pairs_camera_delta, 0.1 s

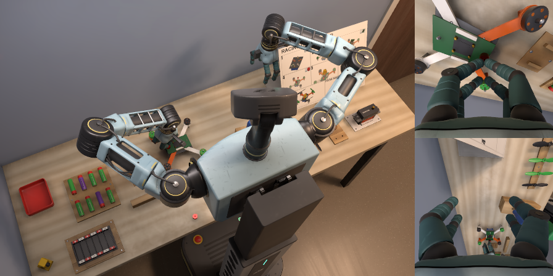R 211 -260 1525, -3 48 88, 44 80 -42, 85, tips 19 -51 131, 19 50 131, -19 51 131, -19 -50 131. L -168 12 1589, -16 38 91, -66 65 -39, 0, tips 19 8 130, 19 -8 130, -19 -9 130, -19 9 130. Base. Camera 1477, 3 -48 -88

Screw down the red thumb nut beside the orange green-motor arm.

R: position x=+0 y=+0 z=+1 rotation rx=-0.1 ry=+0.0 rz=+0.0 grip=-1 thumb thumb_x=+0 thumb_y=+0 thumb_z=+0 index index_x=+0 index_y=+1 index_z=+0 middle middle_x=+0 middle_y=+0 middle_z=+0 ring ring_x=+0 ring_y=+0 ring_z=+0 | L: position x=+0 y=+1 z=+2 rotation rx=+0.1 ry=-0.1 rz=+0.0 grip=+18 thumb thumb_x=+0 thumb_y=+11 thumb_z=+2 index index_x=+0 index_y=-9 index_z=+1 middle middle_x=+0 middle_y=-7 middle_z=+1 ring ring_x=+0 ring_y=+7 ring_z=+1
